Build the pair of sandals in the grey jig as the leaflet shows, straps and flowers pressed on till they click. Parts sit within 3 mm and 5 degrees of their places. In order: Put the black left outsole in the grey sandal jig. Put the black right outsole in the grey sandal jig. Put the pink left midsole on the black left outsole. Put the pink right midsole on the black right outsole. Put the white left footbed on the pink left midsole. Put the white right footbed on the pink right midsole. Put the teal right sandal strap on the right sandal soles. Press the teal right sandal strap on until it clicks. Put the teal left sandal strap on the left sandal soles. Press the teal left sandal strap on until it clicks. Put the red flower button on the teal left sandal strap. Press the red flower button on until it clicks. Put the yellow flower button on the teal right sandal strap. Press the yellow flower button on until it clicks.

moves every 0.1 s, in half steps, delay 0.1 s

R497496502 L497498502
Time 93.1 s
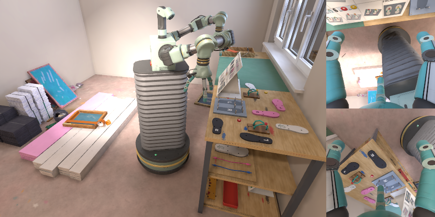C531 R545604471500600500491500600142t500418647i571541647m429541647e585549527 L603591623500600500509500400142t500582647i571459647m429459647e578545687

B500498499
B501492496
B502483491
R499502496 B502475486
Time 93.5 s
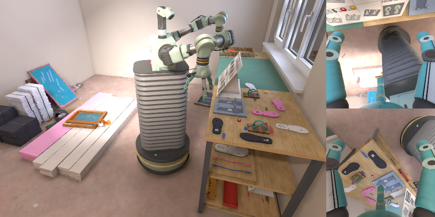C531 R544603469500600500492500600142t500418647i571541647m429541647e584549526 L603591621500600500509500400142t500582647i571459647m429459647e578545686

B503467481
B503459477
B504452474
B504446471
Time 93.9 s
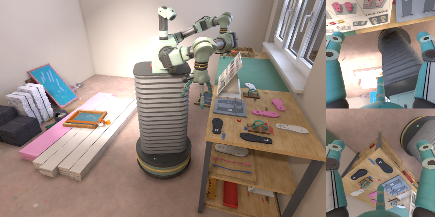C531 R538603452500600500497500600142t500418647i571541647m429541647e582549508 L606591600500600500503500400142t500582647i571459647m429459647e584545668

B504442468
B504438466
B504436464
B504434463
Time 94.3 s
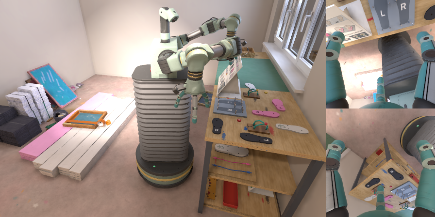C531 R527604423500600500507500600142t500418647i571541647m429541647e576549477 L608591565500600500494500400142t500582647i571459647m429459647e592545637

B504434463
B505434464
B505436465
B504439466
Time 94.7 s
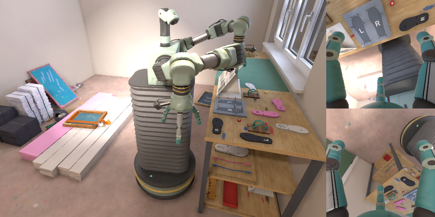C531 R510604393500600500517500599142t500418647i571541647m429541647e565549442 L606591525500600500483500401142t500582647i571459647m429459647e598545599

B504443469
B504448472
B504455475
B503462478
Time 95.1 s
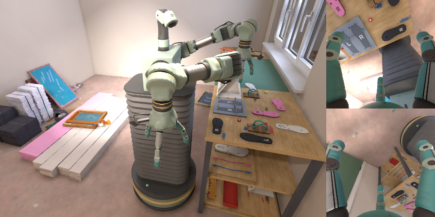C531 R494604370500600500526500597142t500418647i571541647m429541647e552548413 L601591493500600500475500403142t500582647i571459647m429459647e600545566

B502469482
B502477487
B501485492
hold
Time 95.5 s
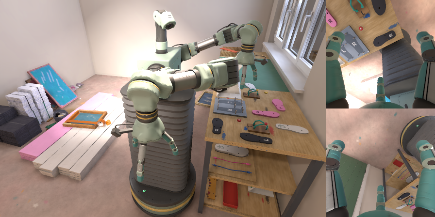C531 R485604358500600500530500595142t500418647i571541647m429541647e544548396 L597591476500600501470500405142t500582647i571459647m429459647e599545547

hold
hold
hold
hold
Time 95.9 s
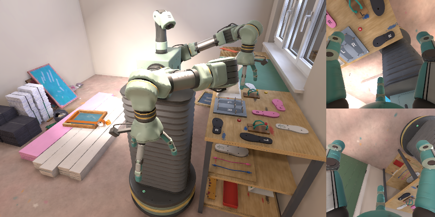C531 R484603358500600500530500595142t500418647i571541647m429541647e543548395 L597591476500600500470500405142t500582647i571459647m429459647e599545545

hold
hold
hold
hold
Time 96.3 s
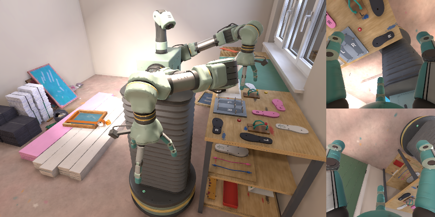C531 R484604357500600500530500595142t500418647i571541647m429541647e543549394 L597591475500600500470500405142t500582647i571459647m429459647e599545544

R500496504 L504516500500496500500t500496500i496502500m504502500
L512540491500492500500t500488500i489506500m511506500
L522574479500486500500t500488500i490506500m510506500
L531598472500480500500t500490500i491506500m509506500
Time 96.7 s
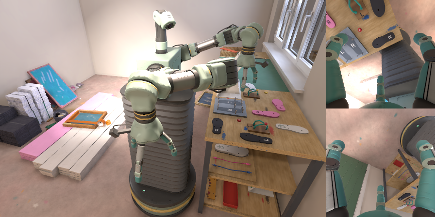C531 R484604358500600500530500595142t500418647i571541647m429541647e543549394 L598595474500600500472500404131t500574647i563463647m437463647e599547544

L539618467498476499500t500494500i491506500m509506500
L541626467498474499500t500495500i490505500m510506500
L543630468498472499500t500495500i490505500m510505500
L543630468500472500500t500494500i496502500m504502500
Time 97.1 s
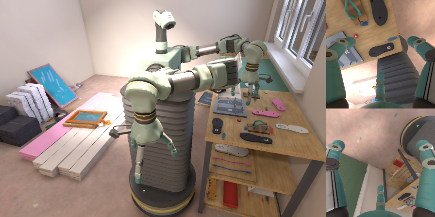C531 R484604357500600500530500595142t500418647i571541647m429541647e543549394 L605614468500600500486500401107t500565647i552470647m448470647e602559539

L541630467500474500500t500492500i496502500m504502500e502598459
Re503502502 L541630467498474499500t500494500i500500499m500500499e495602457
L538628469498476499500t500494500i486508499m514508499
L532620475498480499500t500501500i499501500m501501500
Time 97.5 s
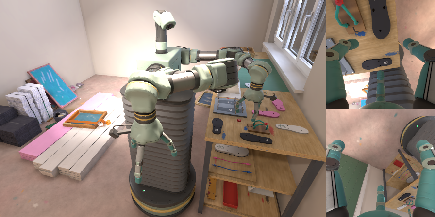C531 R484604357500600500530500595142t500418647i571541647m429541647e543549394 L612636462499600500501500400095t500556647i548472646m452472646e603575533

L519598484498488499500t500497500i495503500m505503500
L509572494t500499499i505497500m495497500
L500540500t500498500
L498518503
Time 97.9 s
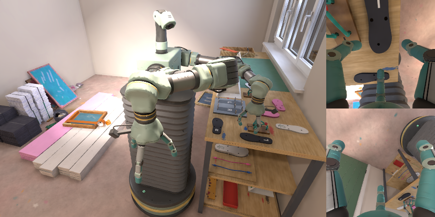C531 R484604357500600500530500595142t500418647i571541647m429541647e543548394 L616653459499600500508500400088t500554647i544474647m456475647e602587529

hold
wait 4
L498496503
L497494505
hold
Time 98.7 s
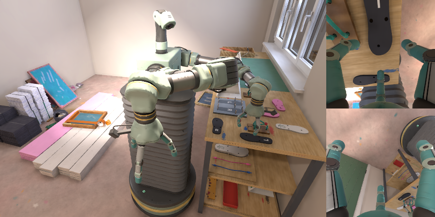C531 R484604357500600500530500595142t500418647i571541647m429541647e543548394 L616654459500600500508500400092t500554647i547473646m453473646e602589529

hold
hold
L499512502
L499530502501498498500
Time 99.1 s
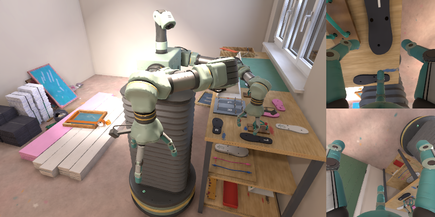C531 R484604357500600500530500595142t500418647i571541647m429541647e543548394 L616654460500600500508500400092t500554647i547473646m453473646e602588529

L496552502
L496562502
L499562502
L499556502
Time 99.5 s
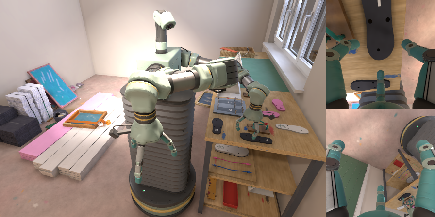C531 R484604357500600500530500595142t500418647i571541647m429541647e543548394 L615662460500600500509500400092t500554647i547473646m453473646e601593528

L499546502
L498536503t500496499i496502500m504502500
Lt500488499i489506500m511506500
L498506503t500488500
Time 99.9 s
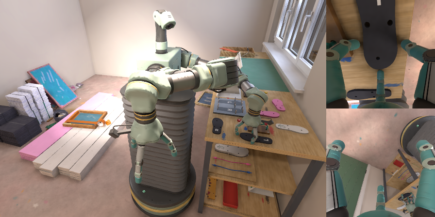C531 R484604357500600500530500595142t500418647i571541647m429541647e543548394 L616669460500600500509500400090t500551646i546473646m454473646e600598527

Lt500488500i489506500
Lt500499500i494504500m511506500
L499506502t500498500i498502500m502501500
Lt500495499i493505499m506504499
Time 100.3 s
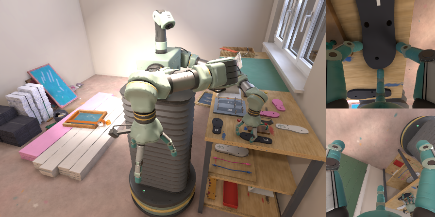C531 R484604357500600500530500595142t500418647i571541647m429541647e543549394 L615669460500600501509501400076t500543647i540476646m459476646e600598527

Lt500491498i489508498m510506498
Lm511506499
Lt500491499i489508499m511507499
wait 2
L498494503
L498482503
L499462502
L499438502
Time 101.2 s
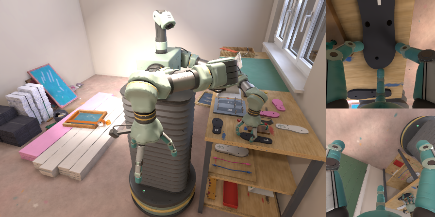C531 R484604357500600500530500595142t500418647i571541647m429541647e543549394 L616669460500600501509501400072t500541647i539477646m460477646e600598527

L499408506500496500500e509450508
L500390516500488500500e512444514
L504398540500464500500e518450536
L509422566500440500500
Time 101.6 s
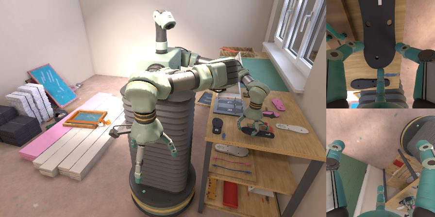C531 R484604357500600500530500595142t500418647i571541647m429541647e543548394 L616657460500600500511500401072t500541647i539478647m461478646e602591529

L512454589500420500500
L514476597500410500500
L514490600500408500500
L515496598500406500500
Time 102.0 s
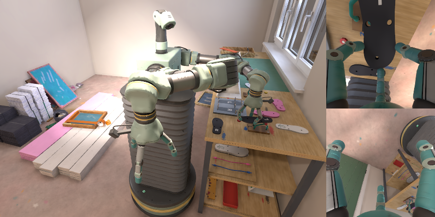C531 R484604357500600500530500595142t500418647i571541647m429541647e543548394 L618647472501600500548500412071t500541647i539478647m461478646e605586542

L515498598500406500500
L512498599500406500500
L512498599500408500500
L514498600500408500500e493528585
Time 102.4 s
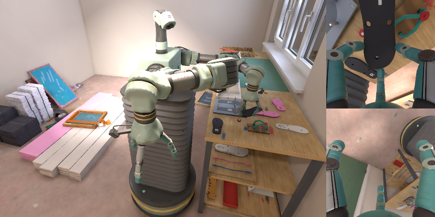C531 R484604357500600500530500595142t500418647i571541647m429541647e543548394 L620647488501600500586500450071t500541647i539478647m461478646e607590557

L515498598500408500500
L515498598500406500500
L515498598500406500500
L512498599500408500500
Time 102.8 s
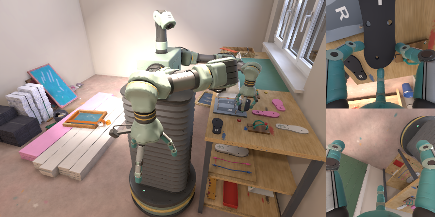C531 R484604357500600500530500595142t500418647i571541647m429541647e543549394 L623647504501600500600499501071t500541647i539478647m461478646e605594572

L512498599500408500500
L512498599500408500500
L515498598500408500500
L515498598500408500500
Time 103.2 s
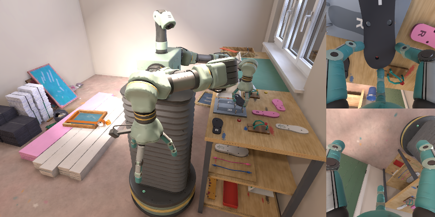C531 R484604357500600500530500595142t500418647i571541647m429541647e543549394 L625647520501600500586499552071t500541647i539478647m461478646e601597586

L515498598500408500500
L514498597500406500500t500492498i489505498m510505499
L514498597500408500500e466506564
L514500597500408500500e466504559
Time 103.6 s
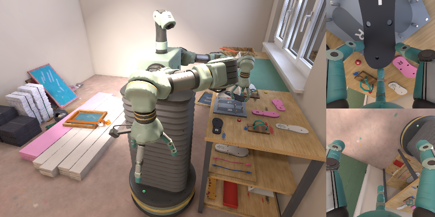C531 R484604358500600500530500595142t500418647i571541647m429541647e543549394 L628647536500600500548500588071t500541647i539478647m461478646e596599598

L512512592500414500500
L511526582500422500500
L506540555500448500500
L503542530500472500500
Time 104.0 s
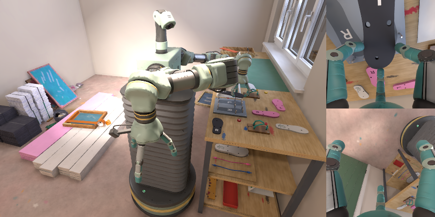C531 R484604358500600500530500595142t500418647i571541647m429541647e543549394 L630649551500600500499500600071t500540646i539477647m460477647e590601608

L499532509
hold
R497498501
hold
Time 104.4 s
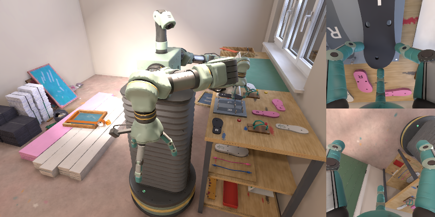C531 R484604358500600500530500595142t500418647i571541647m429541647e543549394 L631655555500600500487500599071t500540646i539477647m460477647e587604610

hold
hold
hold
L498498499
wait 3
L503498499498498492500
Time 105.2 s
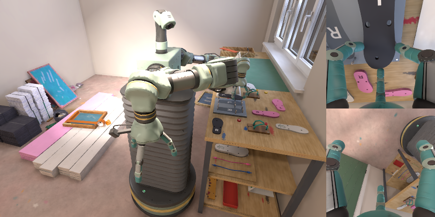C531 R484604358500600500530500595142t500418647i571541647m429541647e543549394 L631655555500600500487500599071t500540646i539477647m460477647e588604610

L504500500495494485500
L503508502493494484500
L501514503
L496518502
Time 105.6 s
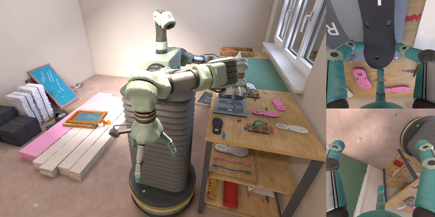C531 R484604358500600500530500595142t500418647i571541647m429541647e543549394 L632656555507600498484503599071t500540646i539477647m460477647e586606612

L495518501500500500500
L495520501502500504500
L497524501501500505500
L497526501503500507500
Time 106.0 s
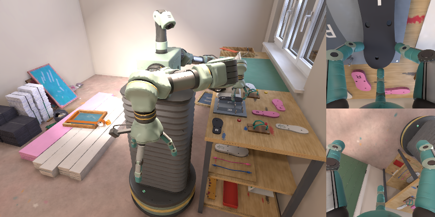C531 R484604358500600500530500595142t500418647i571541647m429541647e543549394 L632659555507600498484503599071t500540646i539477647m460477647e585608612

L499528502502500508500
L499528502502500508500
L499526502502500508500t500495499i492505499m508505499
Lt500498500i497502500m503502500
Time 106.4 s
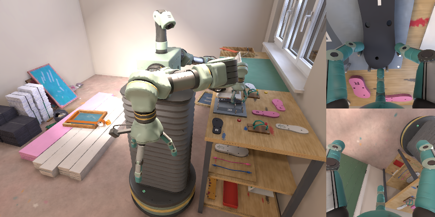C531 R484604358500600500530500595142t500418647i571541647m429541647e543549394 L632664555502600499484501599071t500540646i539477647m460477647e585610610

Lt500501500i501500500m499500500
Lt500502500i502499500m498499500
L500496500t500503500i503498500m497498500
Lt500504500i503498500m496498500
